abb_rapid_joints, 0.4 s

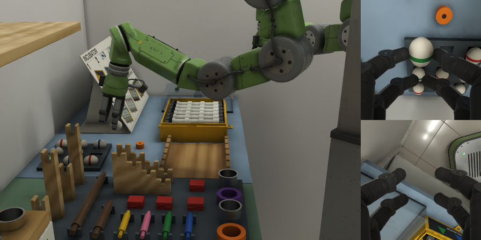R joints 20 -24 91 48 116 153 -70, 450 -331 988, 0 0 -100, -97 24 0, 34, tips 18 -25 147, 18 25 147, -18 25 147, -18 -25 146. L joints 15 -16 71 56 37 -123 -21, 520 345 937, 17 15 -97, -68 73 0, 25, tips 19 20 147, 18 -21 147, -18 -10 143, -18 9 143. Torso joints 748. Base. Camera -457 1001 1363, 67 -65 -34, -70 -71 -2
T_ROB_R: MoveAbsJ [19.9,-24.3,90.6,48.2,115.8,152.5,-70.1], vmax, fine, tool0;
T_ROB_R: g_MoveTo 34.1;
T_ROB_R: Set_thumb [18.4,-25.2,147.0];
T_ROB_R: Set_index [18.4,25.0,146.9];
T_ROB_R: Set_middle [-18.4,24.8,146.5];
T_ROB_R: Set_ring [-18.4,-25.0,146.4];
T_ROB_L: MoveAbsJ [15.4,-15.9,71.0,56.1,36.7,-123.1,-21.5], vmax, fine, tool0;
T_ROB_L: g_MoveTo 24.7;
T_ROB_L: Set_thumb [18.5,20.1,146.5];
T_ROB_L: Set_index [18.4,-20.6,146.8];
T_ROB_L: Set_middle [-18.4,-10.0,143.3];
T_ROB_L: Set_ring [-18.4,9.1,143.1];
Set_torso [748.0];
Set_base [0.0,0.0,0.0];

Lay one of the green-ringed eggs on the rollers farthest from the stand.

T_ROB_R: MoveAbsJ [19.9,-24.3,90.9,48.0,115.7,152.7,-70.3], vmax, fine, tool0;
T_ROB_R: g_MoveTo 34.2;
T_ROB_R: Set_thumb [18.4,-25.3,147.0];
T_ROB_R: Set_index [18.4,25.1,146.9];
T_ROB_R: Set_middle [-18.4,25.4,146.5];
T_ROB_R: Set_ring [-18.4,-25.1,146.4];
T_ROB_L: MoveAbsJ [-0.8,-22.2,76.8,57.2,36.7,-127.7,-3.9], vmax, fine, tool0;
T_ROB_L: g_MoveTo 9.6;
T_ROB_L: Set_thumb [18.5,14.0,144.5];
T_ROB_L: Set_index [18.4,-10.9,143.7];
T_ROB_L: Set_middle [-18.4,-11.9,143.9];
T_ROB_L: Set_ring [-18.4,11.3,143.8];
Set_torso [746.6];
Set_base [0.0,0.1,0.0];
